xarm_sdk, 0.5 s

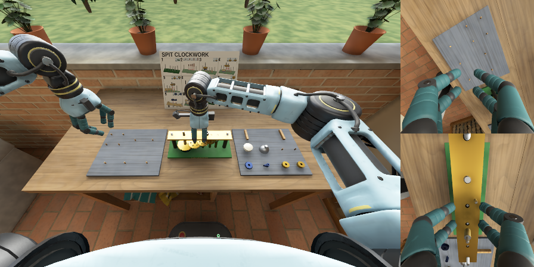R 466 5 111, 0 0 -100, 100 1 0, 39, tips 19 -27 131, 19 28 131, -19 27 131, -19 -27 131. L 425 334 210, 0 0 -100, 89 -46 0, 21, tips 19 19 131, 19 -18 131, -19 -19 131, -19 18 131. Base. Head 0 52. Camera 130 2 551, 61 0 -79, 0 -100 0
right.set_servo_cartesian([465.9, 5.0, 111.4, 180.0, 0.2, 90.5])
right.set_gripper_position(293)
right.move_thumb(18.6, -27.1, 130.8)
right.move_index(18.6, 27.6, 131.0)
right.move_middle(-18.6, 27.5, 131.0)
right.move_ring(-18.6, -27.2, 131.0)
left.set_servo_cartesian([425.0, 334.4, 210.2, -179.8, 0.2, 62.5])
left.set_gripper_position(161)
left.move_thumb(18.6, 18.9, 130.9)
left.move_index(18.6, -18.5, 131.1)
left.move_middle(-18.6, -18.9, 130.8)
left.move_ring(-18.6, 18.3, 131.1)
base.move(0.0, 0.0, 0.0)
head.move(0.0, 52.0)

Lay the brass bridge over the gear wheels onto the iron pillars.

right.set_servo_cartesian([465.9, 5.0, 112.2, 180.0, 0.2, 90.5])
right.set_gripper_position(450)
right.move_thumb(18.6, -37.7, 131.1)
right.move_index(18.6, 38.1, 131.2)
right.move_middle(-18.6, 38.0, 131.2)
right.move_ring(-18.6, -38.1, 131.2)
left.set_servo_cartesian([424.7, 334.4, 210.3, -179.8, 0.1, 62.5])
left.set_gripper_position(165)
left.move_thumb(18.6, 19.4, 130.9)
left.move_index(18.6, -18.8, 131.2)
left.move_middle(-18.6, -18.8, 130.8)
left.move_ring(-18.6, 17.9, 131.4)
base.move(-0.1, 0.2, 0.0)
